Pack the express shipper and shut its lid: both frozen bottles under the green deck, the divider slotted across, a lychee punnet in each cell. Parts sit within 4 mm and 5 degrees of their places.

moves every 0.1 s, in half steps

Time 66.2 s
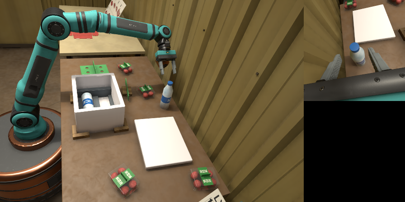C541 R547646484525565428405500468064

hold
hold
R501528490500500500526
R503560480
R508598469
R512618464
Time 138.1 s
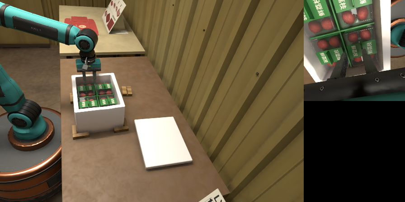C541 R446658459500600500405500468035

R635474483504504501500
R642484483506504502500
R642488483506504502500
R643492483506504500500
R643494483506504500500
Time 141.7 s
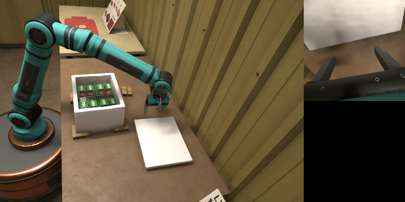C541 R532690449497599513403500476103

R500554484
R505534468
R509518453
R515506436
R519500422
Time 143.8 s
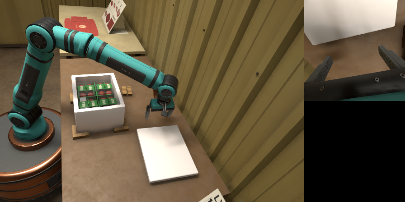C541 R536683434497599514403500476110

R551486464505534497500
R551488464507544498500
R549488466507548496500
R546486469505552495500
R544486468505552495500
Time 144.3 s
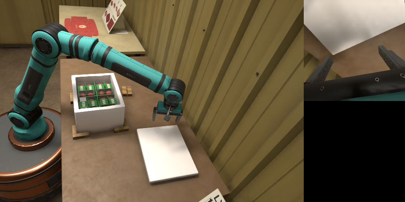C541 R545681427502598517400502501110

R543488470505552495500
R544488468507552496500
R544488468508552494500
R546488469508552494500
R546490469505552495500
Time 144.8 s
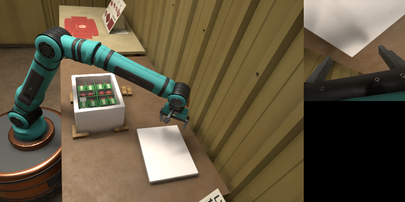C541 R555679420512597519408504539110

R546490469505554495500
R544490468505554495500
R542488468506552493500
R544488466506552493500
R544492466507552496500
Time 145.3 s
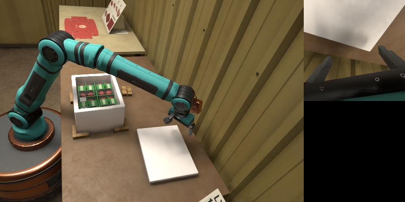C541 R564677414521596517427504569110

R544492466507552496500
R544492466507552496500
R544492466505552495500
R547494465505552495500
R547500465505550495500
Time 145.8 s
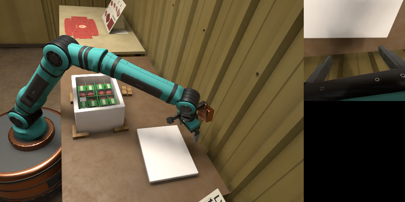C541 R573677407529595513456501590110

R545508465505542495500
R540516467504530495500
R529516477501518496500
R516508488
hold
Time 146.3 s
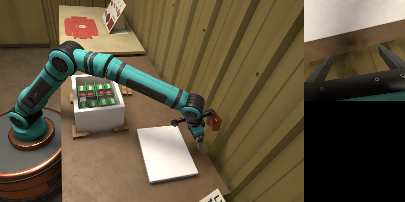C541 R581679401533594509475500597110

R500498500500502500500
hold
hold
R498528501
R498556501
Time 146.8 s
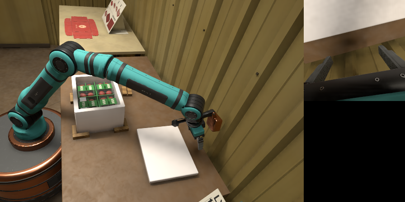C541 R581679401533594508476500597110

R498580501
R496582501
R486568498
R474552495
R456530492500498500500
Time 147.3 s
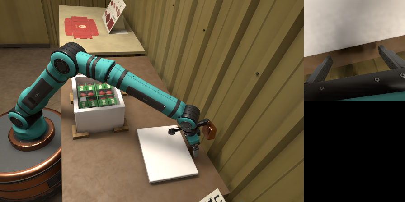C541 R580694401533594509476500597110

R442514491500496500500
R422502489500492500500
R404500486500490500500
R389496482500488500500
R381496480500486500500
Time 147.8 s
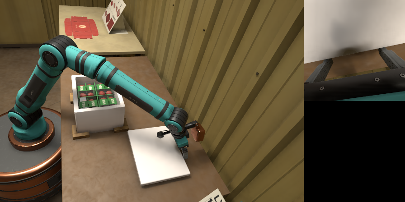C541 R565697398533594510471500596110

R376498477500486500500
R376498475500486500500
R376498468499488502500
R378496467499488502500
R378498462
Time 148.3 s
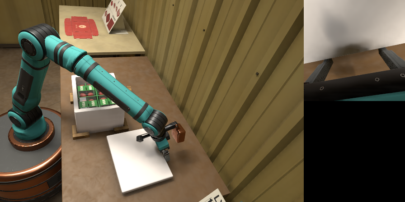C541 R542697393532594513463500593110

R381498459500492500500
R380498455
R383496451
R383498449499502502500
R384496446499504502500
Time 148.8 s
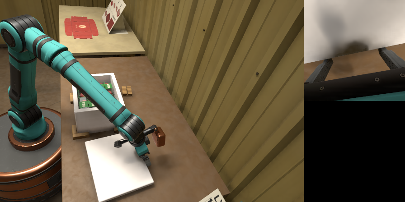C541 R519697384532594514460500592110

R386498446499506502500
R387498444499508502500
R386498446499510502500
R388498447498510499500
R395496451498508499500
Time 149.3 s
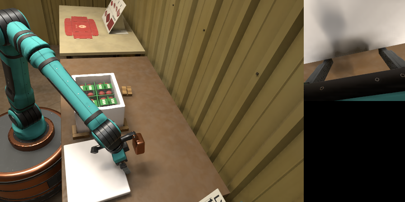C541 R499697375532594513464499593110

R408498458498508499500
R435498472499506502500
hold
hold
hold
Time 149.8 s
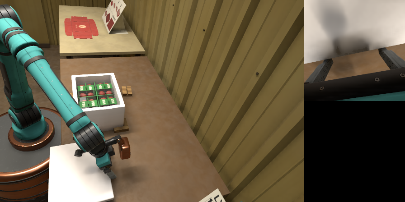C541 R485697368533594511468500595110

hold
hold
R504466499
R506438493502502499500
R488424474514508495500
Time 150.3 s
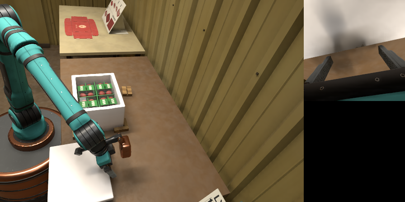C541 R486692367533594512468499595110

R465430453525514492500
R449446443534520489500
R447458444541524488500
R449466451543526487500
R451470451545526487500
